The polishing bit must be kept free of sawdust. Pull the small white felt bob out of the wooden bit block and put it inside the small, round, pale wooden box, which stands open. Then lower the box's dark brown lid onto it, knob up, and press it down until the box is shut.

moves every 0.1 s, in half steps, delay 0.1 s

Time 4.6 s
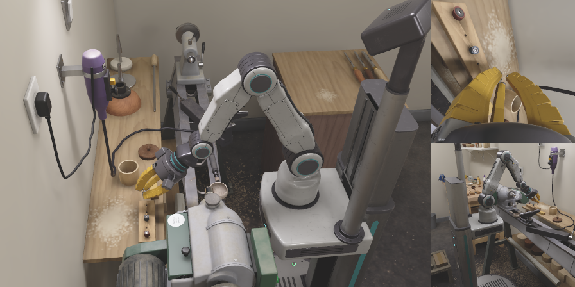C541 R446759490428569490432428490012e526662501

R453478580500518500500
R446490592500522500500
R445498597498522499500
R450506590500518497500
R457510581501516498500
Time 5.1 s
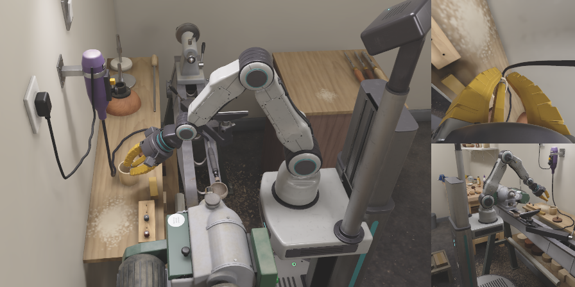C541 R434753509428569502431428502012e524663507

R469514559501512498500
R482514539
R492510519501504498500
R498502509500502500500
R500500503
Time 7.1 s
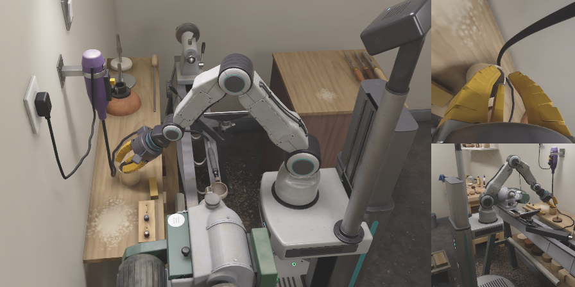C541 R427764522430571508430429508021e513671513

R512462504500502500503
R528456516500504500500
R539462531500508503509
R553478549500512503500
R562498563500516503506
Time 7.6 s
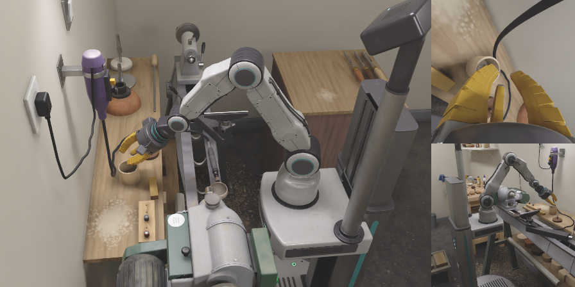C541 R432756526429570510431429510032e521665513

R567506570502518504500
R566508572502518504504
R560514569502518504500
R551520562502516501500
R532524547500512497500
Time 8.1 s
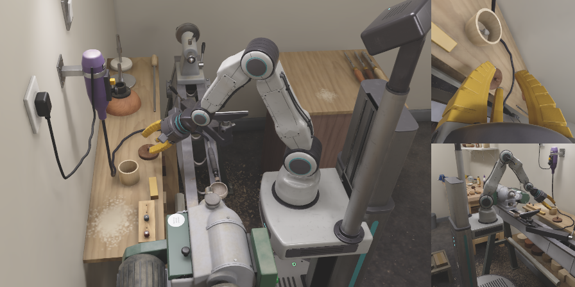C541 R449757543429567522436426520044e528661518

R514526534500508497500
R503524522500506497500
R499518512
R498510506
hold
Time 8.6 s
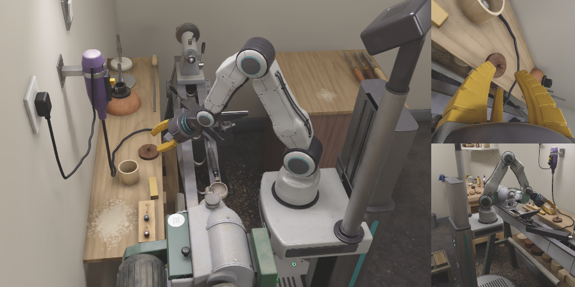C541 R454763550432568527436427525044e526663522

hold
hold
R481514508498500496483
R462530516496500492500
R450542522496500489500
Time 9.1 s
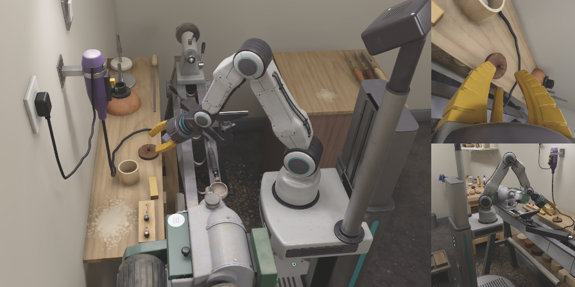C541 R451765552433570526435428526044e524665523

R450542522496500489500
R462534516
R477522510498500499469
R488512506
R495506504500500500500
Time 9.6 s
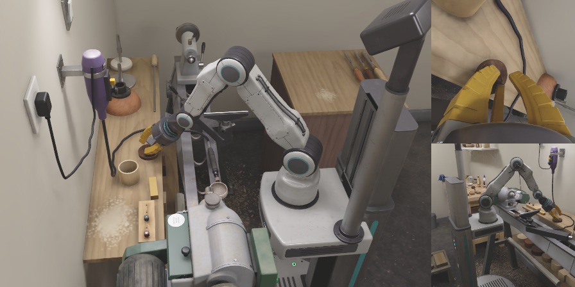C541 R441774556438575525431433528020e513673527

hold
hold
hold
hold
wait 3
R498478499500500500500
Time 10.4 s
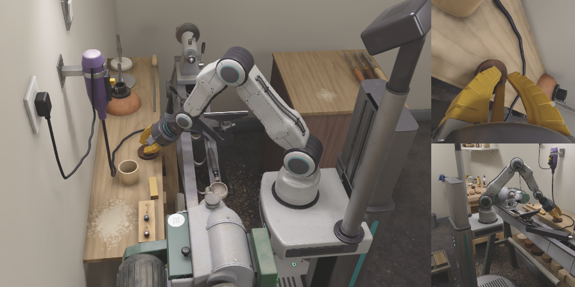C541 R440774556438574525431433527016e513674528

R498448496500500503500
R495418486502498504500
R492408471504494505500
R483424444502488507500
R473452418502482507500
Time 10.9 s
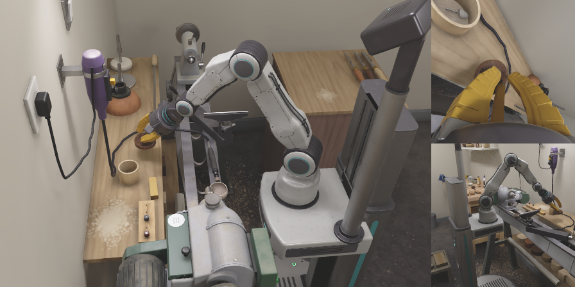C541 R439757552434572523432430524016e521666523

R466478400502478507500
R467494393501476506500
R471506404501480506500
R478512424499484504500
R487518452500490503500
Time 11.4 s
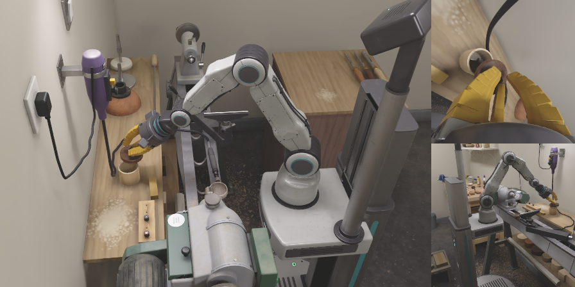C541 R431753526427568510433426510016e521665513

R494520475
R497514490500498500500
hold
hold
hold
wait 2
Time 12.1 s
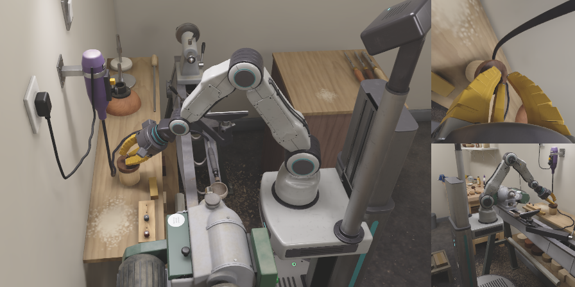C541 R430756522427567509433426508016e519666512

hold
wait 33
R500500500499502502500
R502500501495506504500
R502502504490508503500
R502508504493506502500
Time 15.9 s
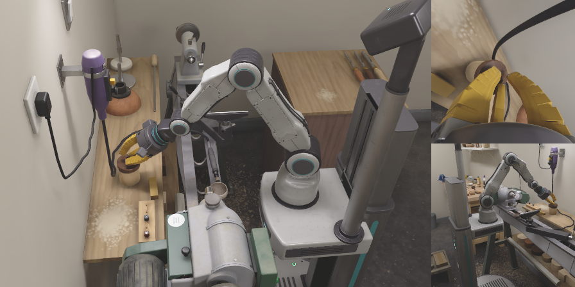C541 R430756522426567509434425510016e519666512

R500514503
R499512502
R499506502
R496502502
R493502502498500499500
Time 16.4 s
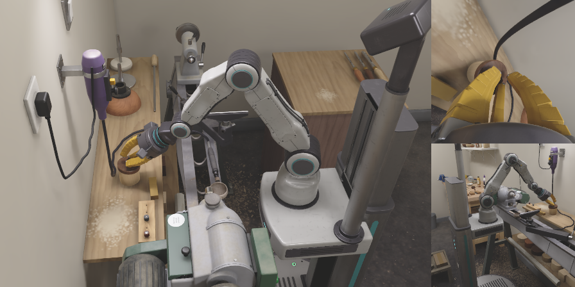C541 R430759523426566509435425514016e517667512

R492506501498500493500
R493510502499500489500
R496514502498500486500
R497516500499500489500
R497510500499500494500
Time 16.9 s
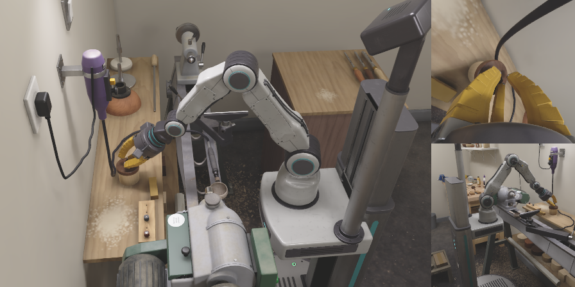C541 R429761523431572508430430515016e515668513

hold
R502508501500500497500
hold
hold
hold
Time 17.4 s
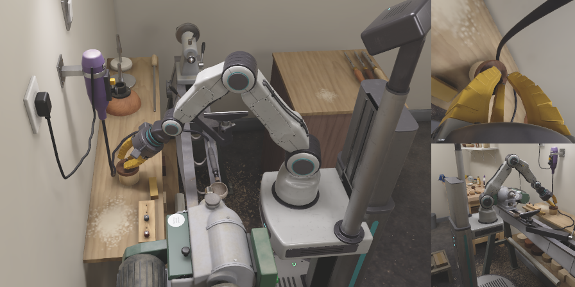C541 R428761523433573508428432516016e515669513

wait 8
R500516500
R500524500
R502528501
R502530501
R500532500
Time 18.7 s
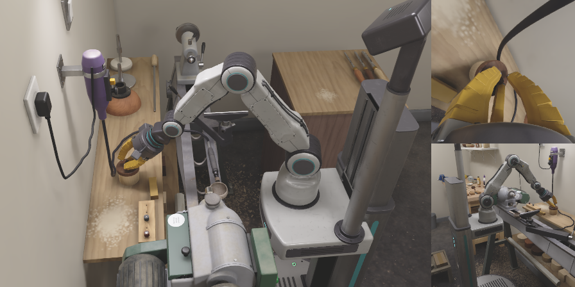C541 R428762523432573508429432515015e514670513

R501536498
hold
hold
hold
R501524498
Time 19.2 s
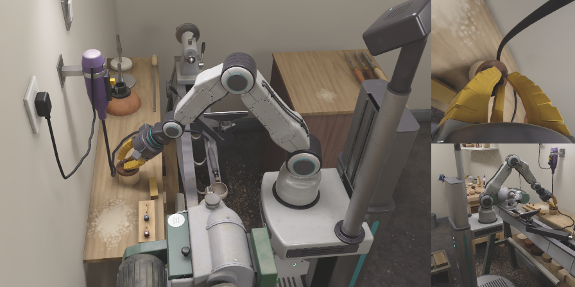C541 R428763523432572509429431515015e514670513

R501516498
R501508498
R501502498
R500498497
R500494497
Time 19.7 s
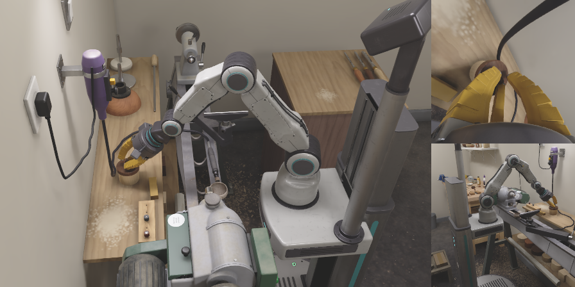C541 R428762523433574508428433515015e515669513

hold
R500496500
hold
hold
hold
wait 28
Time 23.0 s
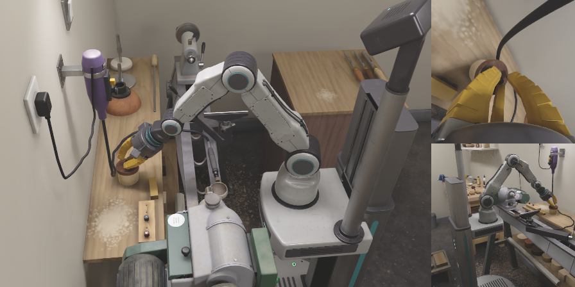C541 R428761523433574508428433515015e515669513

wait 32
R502504501
R502506501500500500510
R499504502500500500508
R499502502
hold
R502500501500500500512
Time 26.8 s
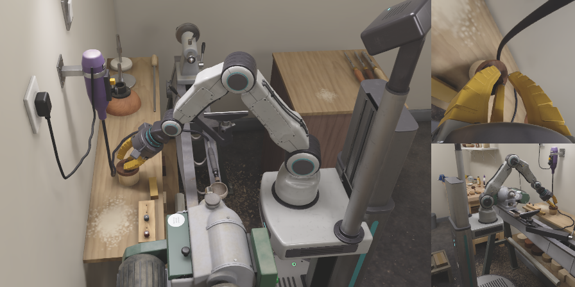C541 R428762523433574508428433515023e515669513

R508484499
R518462499500500503535
R535438497501500508500
R549426495501500511540
R553428493501500511539
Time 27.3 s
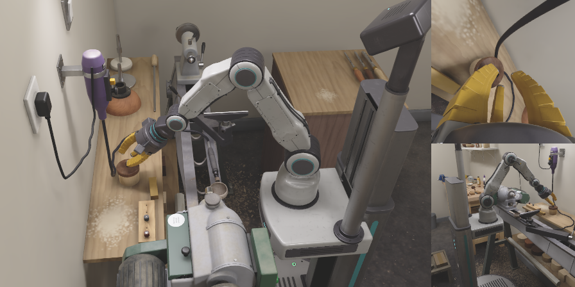C541 R432754523431572508430430515035e522664512

R548442494501500511537
R536460495500500510500
R522474497499500507500
R510486500500500503500
hold
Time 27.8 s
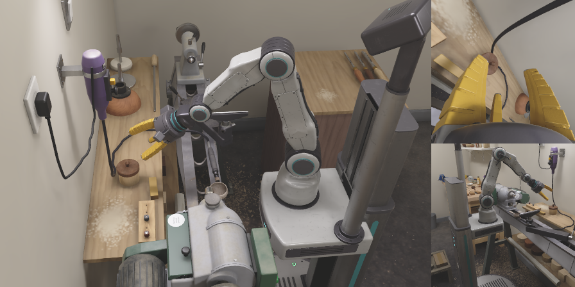C541 R444740521424564509437424515081e539656510

hold
hold
hold
hold
hold
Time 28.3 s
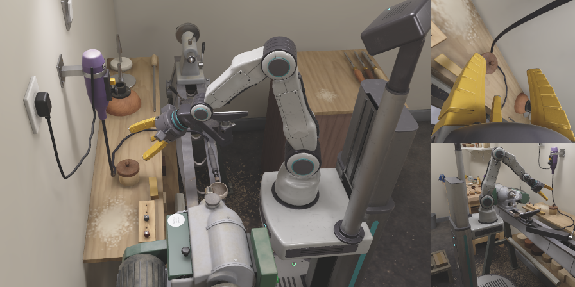C541 R444740521424564509437424514081e539656510

hold
hold
hold
hold
hold
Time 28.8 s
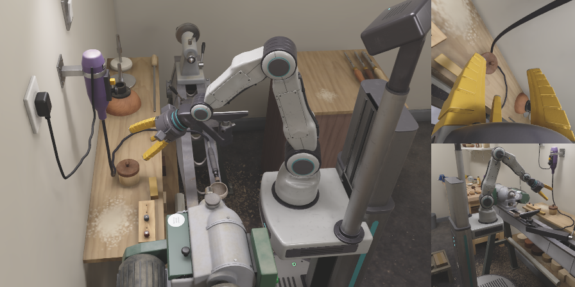C541 R444740521424564509437424514081e539656510

done
